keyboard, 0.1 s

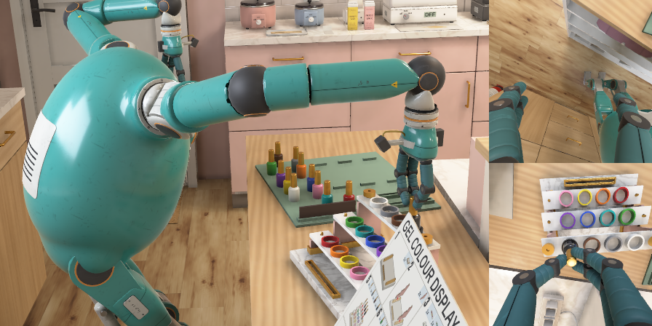R 294 549 1276, -3 100 3, -27 -4 96, 4, tips 0 -13 145, 12 9 147, -12 9 147. L -229 532 2169, 0 100 0, 42 0 -91, 126, tips 0 75 145, 12 -74 147, -12 -74 147. Base. Camera 750, -1 34 94, 100 4 0

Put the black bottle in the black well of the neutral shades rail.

R> x4 thumb 0 -7 3 index 0 7 3 middle 0 4 2
